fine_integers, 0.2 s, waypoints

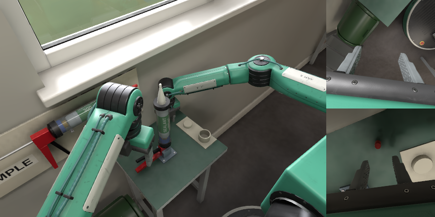R 678 77 55, 1 0 -100, -5 -100 0, 44. L 415 353 341, 1 -1 -100, -80 -60 0, 72. Base. Camera 98 443 844, 60 -36 -71, -55 -83 -5
67806,7733,5457,-31378,843,-84,4388,41523,35344,34120,28093,-14042,161,7165,0,0,0

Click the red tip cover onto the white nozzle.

68620,7743,4653,-31378,840,-79,4388,41515,35358,34120,28092,-14042,163,7165,6,-5,-3
